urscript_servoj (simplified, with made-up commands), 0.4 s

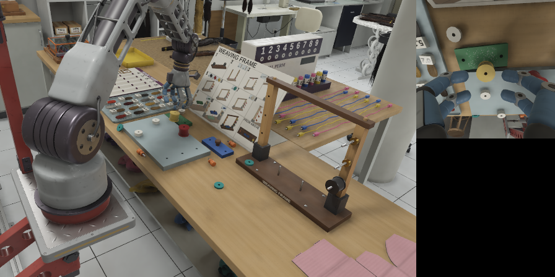R joints -33 43 89 6 54 120, 758 342 78, -13 1 -99, -1 -100 -1, 50, tips 19 -33 132, 18 33 132, -18 33 132, -18 -33 132. Torso joints 440. Base. Camera 119 -678 648, 54 67 -51, 81 -59 8
servoj([-0.5768, 0.7535, 1.5578, 0.0964, 0.9379, 2.0912])
rq_move(154)
set_thumb([0.019, -0.033, 0.132])
set_index([0.018, 0.033, 0.132])
set_middle([-0.018, 0.033, 0.132])
set_ring([-0.018, -0.033, 0.132])
set_torso([0.440])
set_base([0.000, 0.000, 0.0000])

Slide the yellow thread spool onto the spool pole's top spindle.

servoj([-0.5757, 0.7936, 1.5485, 0.1018, 0.9239, 2.0770])
rq_move(179)
set_thumb([0.019, -0.026, 0.129])
set_index([0.018, 0.022, 0.129])
set_middle([-0.018, 0.022, 0.128])
set_ring([-0.018, -0.022, 0.128])
